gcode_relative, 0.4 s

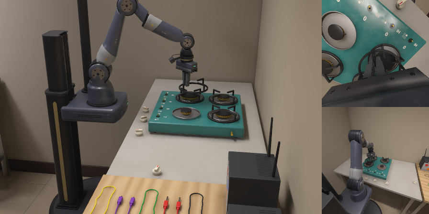R 500 53 1008, 0 0 -100, -76 65 0, 8. Base. Camera 634 -1807 1650, -13 91 -38, 99 14 0

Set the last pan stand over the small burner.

G91 G1 X-10.8 Y-93.0 Z-0.6 A0.1 B0.1 C-2.1 S0.0
